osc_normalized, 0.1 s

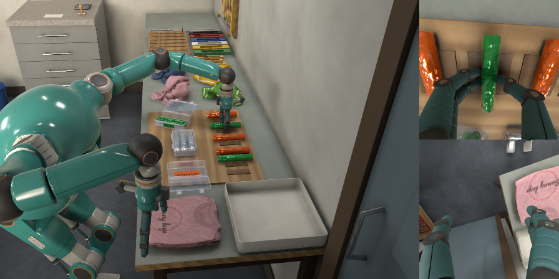R 475 -380 221, 0 0 -100, 0 100 0, 126, tips 0 -75 146, 12 74 147, -12 74 147. L 578 459 32, 2 -2 -100, 26 -96 2, 27, tips 0 22 145, 12 -22 146, -12 -21 147. Base. Camera 695 -1035 933, -10 83 -55, 99 14 2

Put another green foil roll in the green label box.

[0.000, 0.000, 0.000, 0.000, 0.000, 0.000, -1.00, 0.000, 0.000, 0.000, 0.000, 0.000, 0.000, 0.000, 0.000, 0.000, 0.000, 0.000, -0.002, 0.000, 0.000, 0.000, 0.68, 0.000, 0.009, 0.000, 0.000, 0.009, 0.000, 0.000, 0.000, 0.000, 0.000, 0.000, 0.000]
